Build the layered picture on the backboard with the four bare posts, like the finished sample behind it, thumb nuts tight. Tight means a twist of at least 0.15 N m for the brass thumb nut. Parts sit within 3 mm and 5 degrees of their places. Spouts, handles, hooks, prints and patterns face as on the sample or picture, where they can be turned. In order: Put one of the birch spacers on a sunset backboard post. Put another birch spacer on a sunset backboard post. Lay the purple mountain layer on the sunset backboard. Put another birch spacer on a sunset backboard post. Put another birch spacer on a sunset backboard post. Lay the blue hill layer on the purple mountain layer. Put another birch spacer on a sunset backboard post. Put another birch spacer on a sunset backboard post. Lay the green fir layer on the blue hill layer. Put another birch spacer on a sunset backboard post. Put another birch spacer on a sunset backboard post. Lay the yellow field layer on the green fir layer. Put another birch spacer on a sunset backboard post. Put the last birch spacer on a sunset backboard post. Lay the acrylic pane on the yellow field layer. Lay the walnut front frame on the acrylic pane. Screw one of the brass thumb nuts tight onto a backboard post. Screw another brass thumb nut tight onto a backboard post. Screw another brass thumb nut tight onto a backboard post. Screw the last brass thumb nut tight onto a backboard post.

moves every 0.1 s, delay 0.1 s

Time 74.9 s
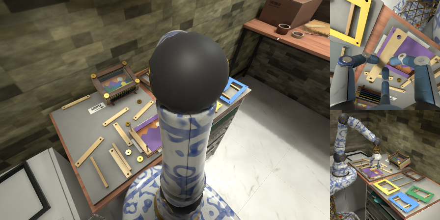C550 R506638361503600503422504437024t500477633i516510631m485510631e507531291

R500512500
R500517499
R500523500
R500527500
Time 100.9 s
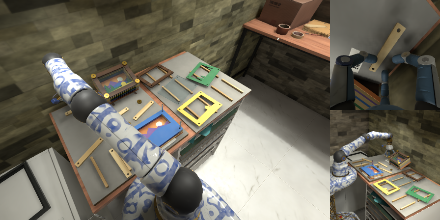C550 R390655391496600507436492577037t500473633i523513633m477513632e447587326

hold
hold
R500503500
R500507500500500501500
R500512499
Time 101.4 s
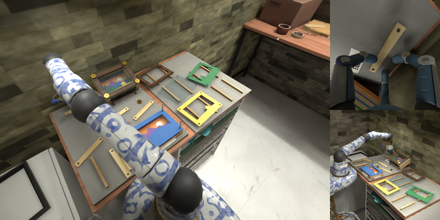C550 R390656391495600507437491577037t500473633i523513633m477513632e447587326

R500514499
R501511500
R501506501500501500500
hold
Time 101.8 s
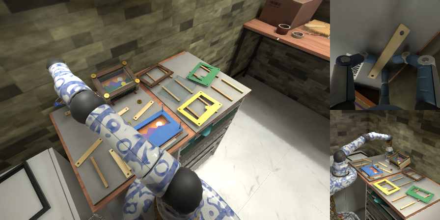C550 R390661391495600507437491577037t500473633i523513633m477513632e446587325

R500500500
Rt500503500i497498500m502499500
Rt500505500i495497500m504498500
Rt500505500
Rt500504500i495497500m504498500
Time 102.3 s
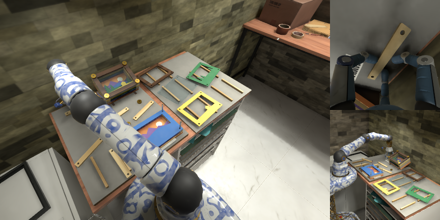C550 R390661391495600507437491577031t500476633i520511633m479512633e446588325

Rt500501500i498499500m504497500
Rt500498500i500500499m504497500
Rm504497499
Rm505497499
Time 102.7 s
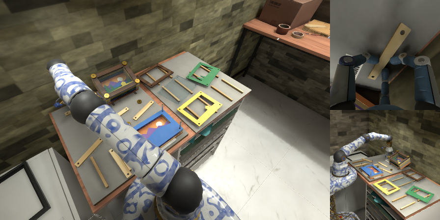C550 R390661391495600507437491577027t500476633i518511633m483510633e446588325

Rt500502499i498499499m501499499
Rt500505498i496497498m502498498
hold
R500498500
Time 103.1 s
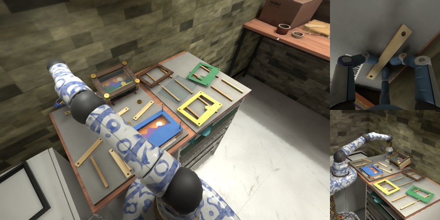C550 R390661391495600507437491577025t500477633i517511632m485510632e446588325

R500496500
R500490500m501497499
R500486500
R500487500
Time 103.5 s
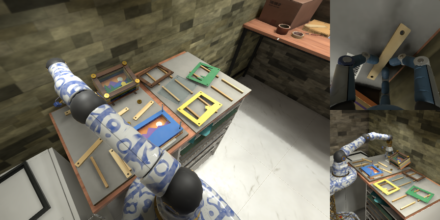C550 R390658391495600507437491577023t500477633i515510631m486510632e447587325

R500490500
R500494500
Ri500497500m500496499
hold
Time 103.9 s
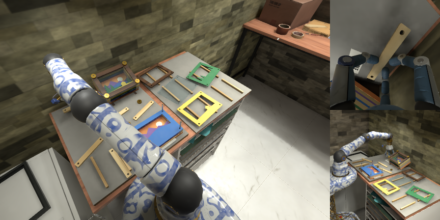C550 R390654391495600507437491577023t500477633i515510631m486510632e447586325

hold
R505495497499502500500
R510488493499505500500e501481488
R517478488499508500500e503469480
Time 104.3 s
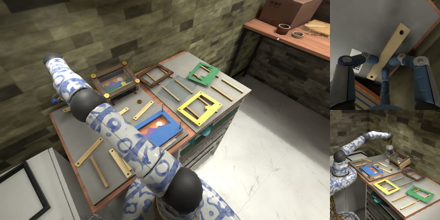C550 R391653390495600507439492579023t500476633i515510632m485509632e447582323

R524471485499512500500e508460475
R530469482499515500500e513457473
R533471480499517500500e516460472
R537478476498519500500e518462471
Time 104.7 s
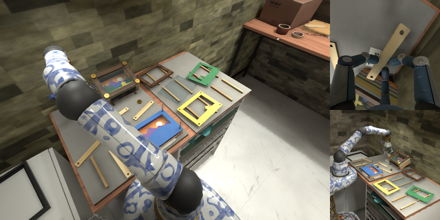C550 R402641383495600507455492589023t500476633i515510632m485509632e453563311

R540485474497521500500
R542491474498522499500
R543495473498522499500
R543496472498522499500
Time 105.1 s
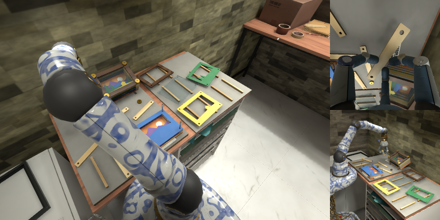C550 R420635371496600506486494599023t500476633i515510632m485509632e463548298

R543496473498523499500
R543497473498523499500
R544497472498523499500e531481478
R544497473498523499500
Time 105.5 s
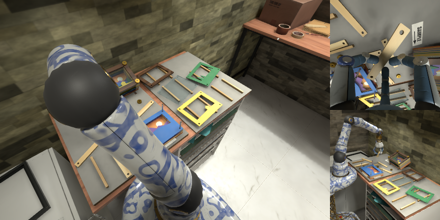C550 R439633359497600505521496598023t500476633i515510632m485509632e477538288

R543497473498522498500
R544498473499523498500
R543500472499523499500
R542503473498522499500
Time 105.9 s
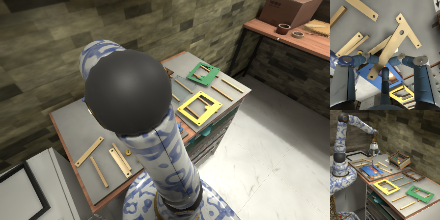C550 R458633347499600504553497585023t500476633i515510632m485509632e503531285

R541504476498521498500
R532505480499517498500
R524507485500513499500
R513506492500507499500
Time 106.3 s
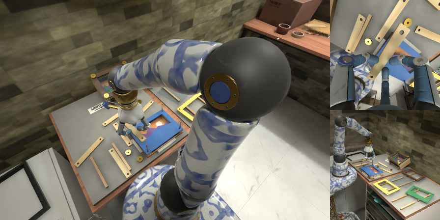C550 R474635336500600502574499567023t500476633i515510632m485509632e528532288

R505504497500503499500
hold
hold
hold
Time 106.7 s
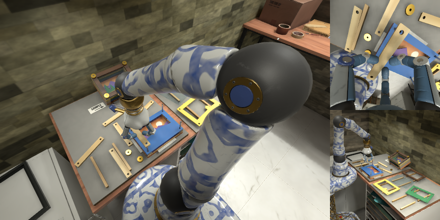C550 R476637335501600502577498564023t500476633i515510632m485509632e528532287

R500501501
R500502501
R501503500500500501500
R501505500501500501500
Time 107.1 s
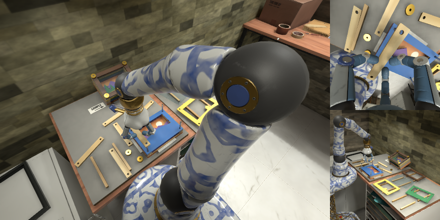C550 R476638335500600502577498564023t500476633i515510632m485509632e528532287

R501510500
R499514500
R499519500
R500523500
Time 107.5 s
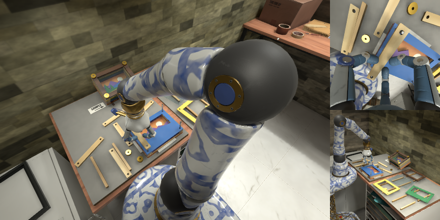C550 R476644335500600503577498564023t500476633i515510632m485509632e521531287

R500521500
R500516500
R500509501
R500504501
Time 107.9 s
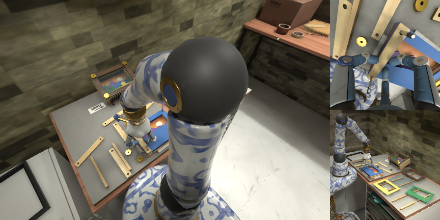C550 R476651335500600503577498564023t500476633i515510632m485509632e509531286

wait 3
Rt500502499i500498500m500499500
Rt500499500i499500500m501500500
R500499500i501501500m499501500
R500498499t500498500i502501500m498501500
